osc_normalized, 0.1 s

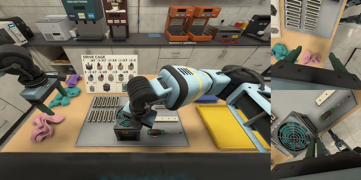R 287 -14 191, 1 0 -100, -43 -90 0, 8. L 366 347 244, 0 1 -100, -100 1 0, 93. Base. Head 0 46. Camera 116 0 587, 69 0 -72, 0 -100 0

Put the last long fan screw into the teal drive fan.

[0.000, 0.000, 0.000, -0.002, -0.004, -0.324, 1.00, 0.000, 0.000, 0.000, 0.000, 0.000, 0.000, -0.69, 0.000, 0.000, 0.000, 0.000, 0.000]
